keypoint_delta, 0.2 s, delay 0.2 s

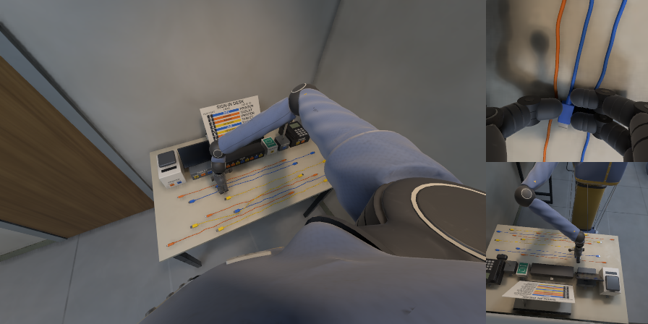R -152 934 524, -9 99 9, 47 13 -87, 8, tips 0 -17 158, 15 13 159, -15 15 159. Base. Camera 937, 0 79 61, 100 0 0

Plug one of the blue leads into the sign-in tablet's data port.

R501472500503501494496499509t500504498i500499500m500498500
